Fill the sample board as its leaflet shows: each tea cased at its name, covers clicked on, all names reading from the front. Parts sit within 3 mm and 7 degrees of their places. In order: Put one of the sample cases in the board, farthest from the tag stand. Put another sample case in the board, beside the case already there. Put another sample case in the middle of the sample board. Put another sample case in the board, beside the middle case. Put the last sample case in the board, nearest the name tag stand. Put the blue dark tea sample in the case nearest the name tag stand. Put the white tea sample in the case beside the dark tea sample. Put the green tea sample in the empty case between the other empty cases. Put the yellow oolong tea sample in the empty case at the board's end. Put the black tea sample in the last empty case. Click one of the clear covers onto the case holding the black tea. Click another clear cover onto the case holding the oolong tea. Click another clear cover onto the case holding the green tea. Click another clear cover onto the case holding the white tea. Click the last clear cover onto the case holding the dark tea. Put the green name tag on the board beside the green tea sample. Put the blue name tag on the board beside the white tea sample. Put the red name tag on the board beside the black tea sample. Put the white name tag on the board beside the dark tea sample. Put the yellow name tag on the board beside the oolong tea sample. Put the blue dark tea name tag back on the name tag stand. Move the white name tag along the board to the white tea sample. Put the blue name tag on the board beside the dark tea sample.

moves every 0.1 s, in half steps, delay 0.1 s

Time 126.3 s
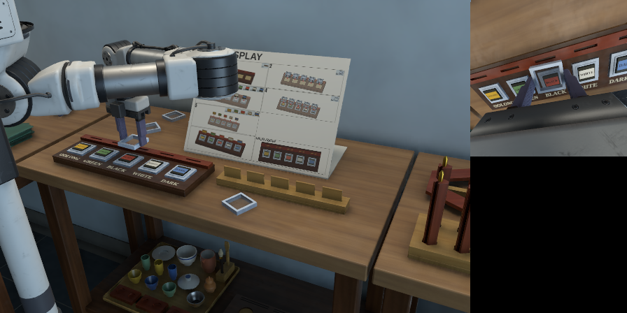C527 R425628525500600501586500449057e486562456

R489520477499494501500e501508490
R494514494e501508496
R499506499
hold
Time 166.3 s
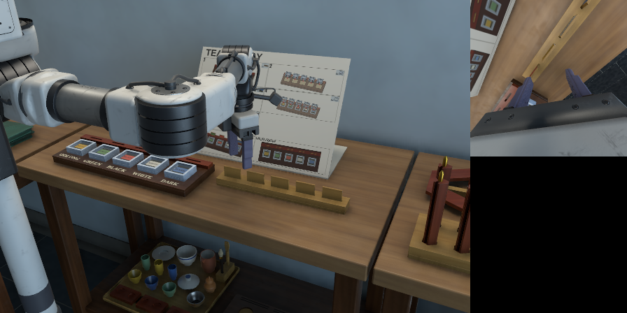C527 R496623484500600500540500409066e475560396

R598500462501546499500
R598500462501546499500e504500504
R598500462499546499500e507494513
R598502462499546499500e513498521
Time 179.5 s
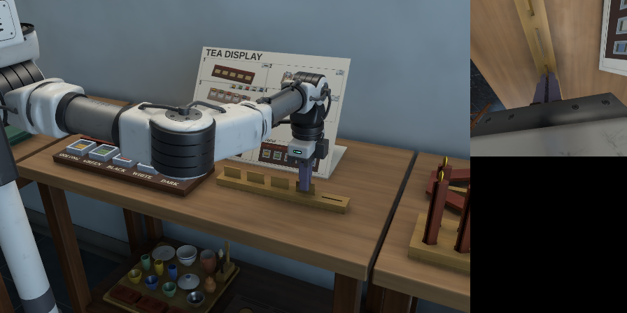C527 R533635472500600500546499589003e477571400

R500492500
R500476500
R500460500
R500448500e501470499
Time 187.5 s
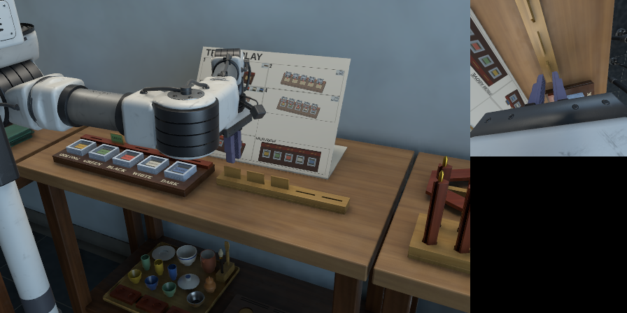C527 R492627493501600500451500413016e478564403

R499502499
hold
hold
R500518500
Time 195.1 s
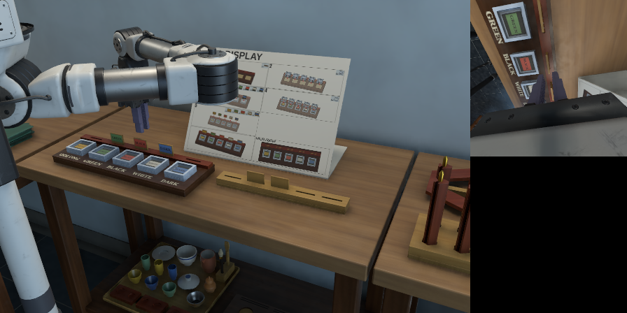C527 R433620528500600501535499594016e486564455

R584490445500448500500e503494401
R587496445500446500500e498502401
R587498445499446499500e493500405
R585500444499448499500e488502411
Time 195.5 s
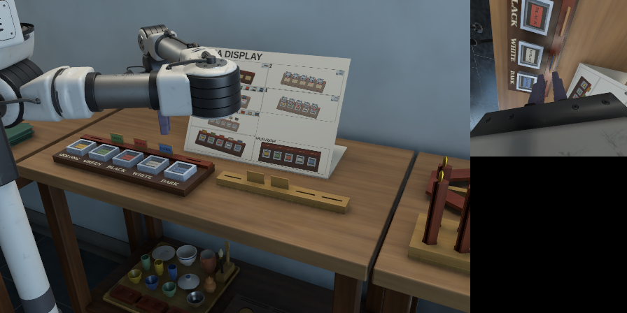C527 R451618516500600501497499600016e487562435

R585500444500448500500e483500415
R587500445500446500500
R587500445499446499500
R587500445499446499500
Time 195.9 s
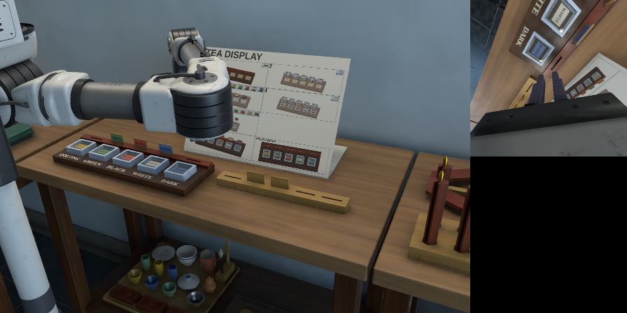C527 R470618505500600500459500591016e483563416

R587502445500446500500
R585504444500446500500e478502449
R578510448500450500500e480496457
R568514455500454500500
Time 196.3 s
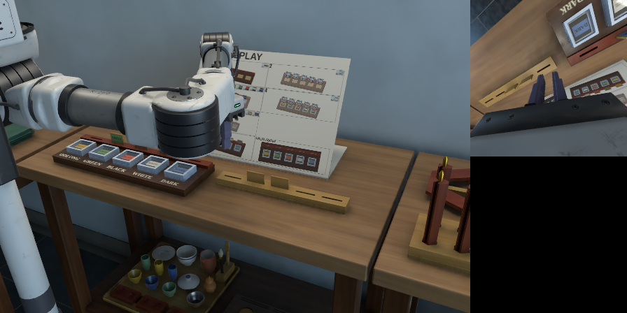C527 R486618494500600500430500572016e479564404

R551516469500460500500
R530516482499470499500
R511514492499482499500
R504506499501492499500
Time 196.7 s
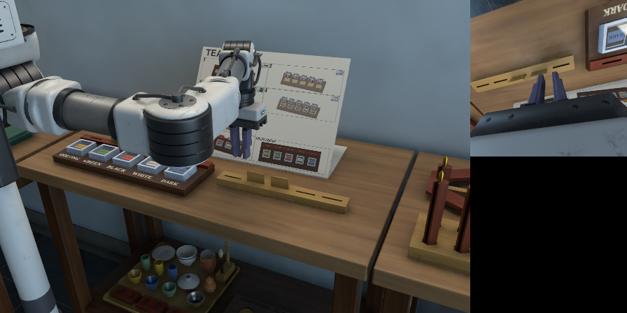C527 R497622487500600499412500547016e476565399

hold
R500500500500500500500
hold
R504500499500510500500
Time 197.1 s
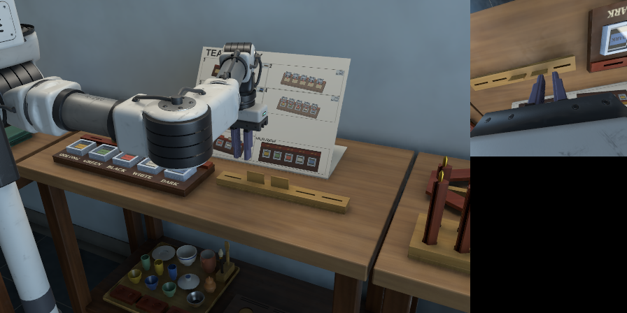C527 R498622487500600500411500545016e476566398

R514502494500530500500
R526502492500550500500
R531504489500564500500e499500499
R535506487500570500500e500494500
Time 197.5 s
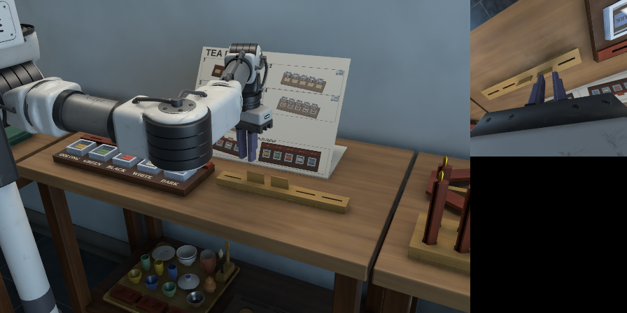C527 R501622486500600500422500562016e476566398

R538506485500572500500
R537506486500570500500
R537506486499570499500
R535508485499572499500
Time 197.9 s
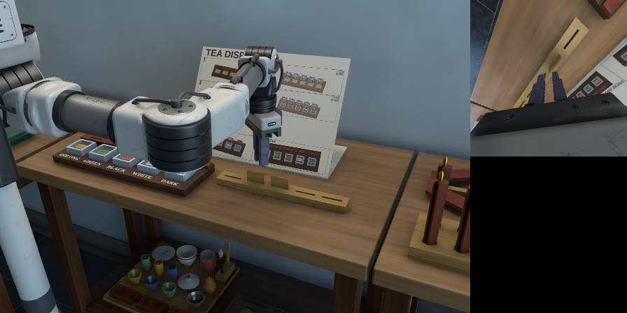C527 R509624483500600500470500595016e476567398

R537508486500572500500e499506499
R533510487500568500500e500500500
R528512489500562500500
R520512492499552499500
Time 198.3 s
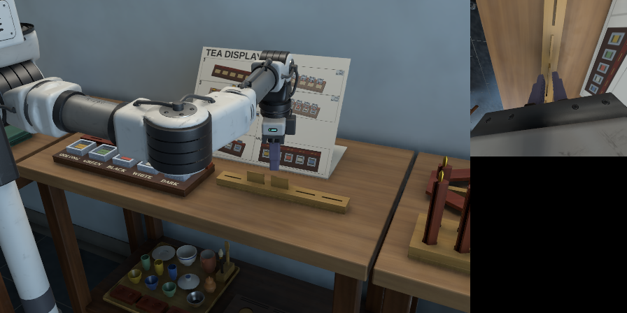C527 R517626480500600500521500598016e476568398

R511510497499540499500
R504506499500524500500
R501502499500510500500
hold
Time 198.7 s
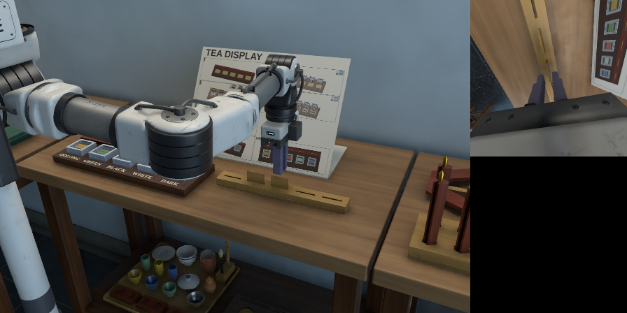C527 R519627479500600500545500589016e476570399

hold
R499518501
R499536501
R499540501
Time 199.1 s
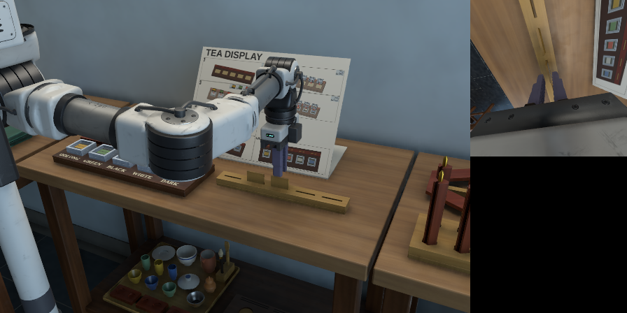C527 R519629479500600500545500589016e476571399

R499530501
R500516500
Re500496500
R500500500
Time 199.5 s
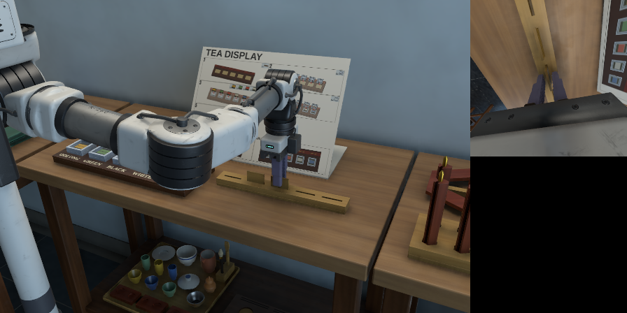C527 R519635479500600500545500589016e476574399

hold
R500500500500500500484
hold
hold
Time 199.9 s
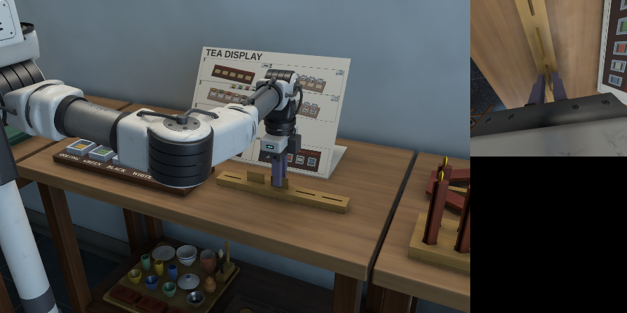C527 R519635479500600500545500589016e476573399

hold
hold
hold
R500498500
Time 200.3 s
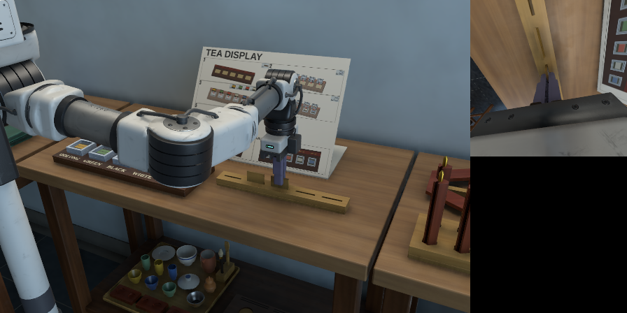C527 R519635479500600500545500589003e476573399

R500484500
R500468500
R500454500
R499446501500504500500
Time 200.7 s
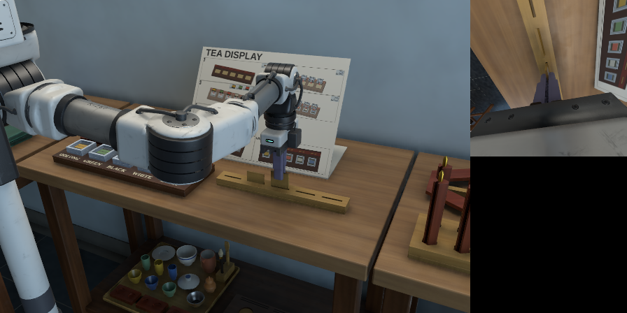C527 R519631479500600500545500589003e476572399

R490452507500528500500e501476499
R480464511500554500500e503482503
R469474520500568500500e503486503
R457482525500574500500e504492507
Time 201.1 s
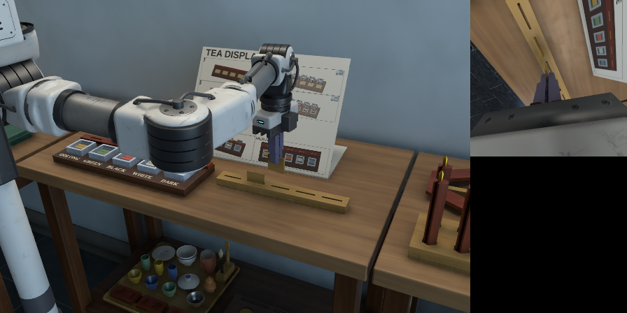C527 R517622480501600500562499578003e476567399

R453488529500576500500e503502506
R452492531501576501500e506500511
R450496529501578501500
R450498529499578501500
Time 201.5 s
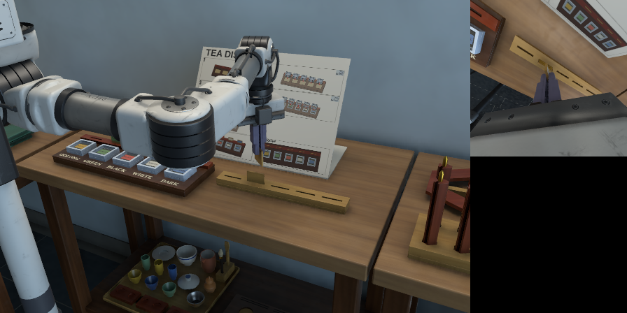C527 R506619487501600500596499527003e477566400

R450498529500578500500
R449500531500576500500e508502520
R450500532501576501500e508500520
R452500531501578501500e508500517
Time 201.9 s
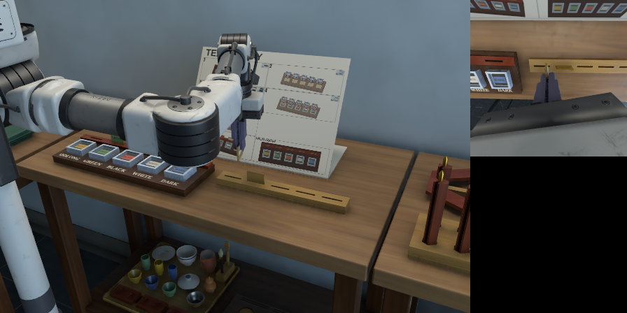C527 R495618494501600500596499471003e478567403

R450502529500578500500
R450500529500578500500
R450500529500578500500
R450502529501576501500e510502530
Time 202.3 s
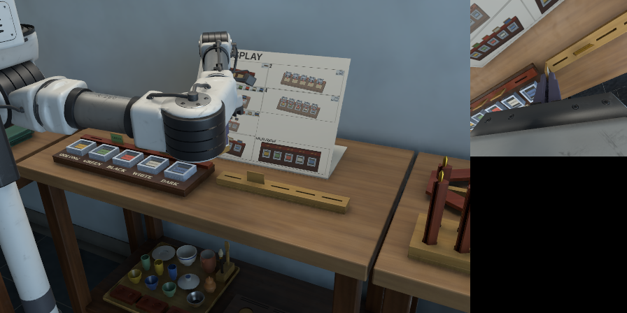C527 R486619499501600500569500428003e480568408

R452506531501576501500
R453508529500578500500
R450512529500578500500
R455514528500576500500e508512534
